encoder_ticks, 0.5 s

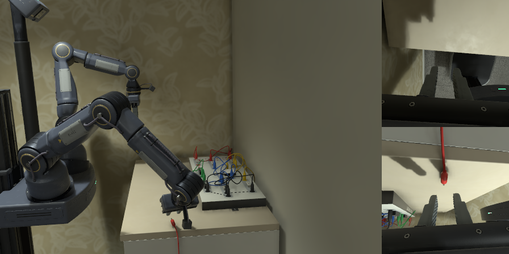R joints 20 54 -12 73 28 81 37, 486 -261 854, -19 74 -65, -97 -25 0, 26. L joints 7 -4 0 109 -21 72 -2, 342 322 1068, 1 0 -100, 0 -100 0, 25. Torso joints 513. Base. Camera 461 -1405 1371, 8 98 -20, 100 -9 -3
2274,2663,1916,2879,2372,2965,2471,26,2132,2007,2050,3287,1812,2872,2030,25,513,0,0,2048

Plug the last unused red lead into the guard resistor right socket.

2292,2652,1917,2923,2414,2903,2482,26,2133,2007,2050,3287,1812,2872,2030,25,513,0,0,2048
